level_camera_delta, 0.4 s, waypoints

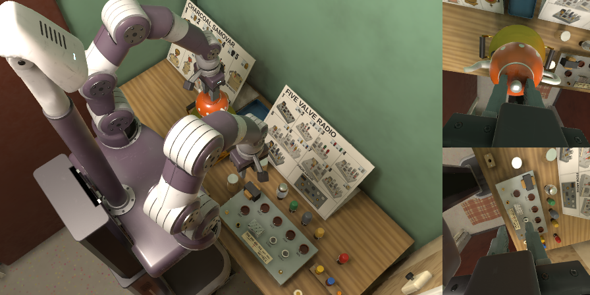R 58 1084 500, 0 100 0, 85 1 52, 30. L -51 1096 777, 1 100 1, 62 0 -78, 29. Base. Camera 1483, -1 88 47, 100 2 0

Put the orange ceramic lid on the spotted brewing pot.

R500500501500500500499 L499483501500499501501 B500500500
